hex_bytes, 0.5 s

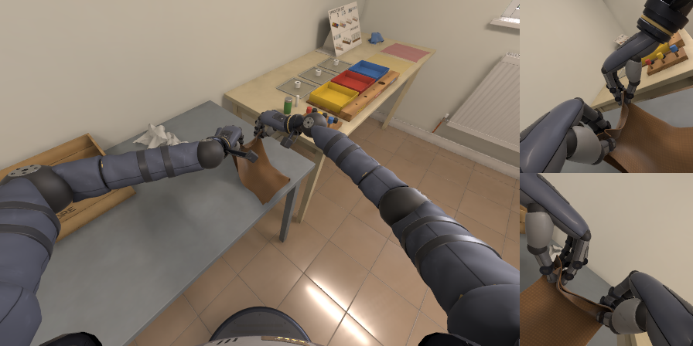R -3 481 590, -41 86 30, -69 -51 52, 0, tips 16 40 125, 23 54 127, 3 51 126, -12 47 122, -28 88 110. L -74 483 520, 8 91 40, -18 41 -89, 0, tips 16 -41 124, 21 -56 126, 4 -56 125, -13 -50 122, -28 -52 110. Base. Head 0 50. Camera 625, 0 77 64, 100 0 0

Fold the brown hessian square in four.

7C98E48F47B57FD804FFF8008008008008008008008008008008008008008008006EE779899800800800FFF800800800800800800800800800800800800800800800800800800800800
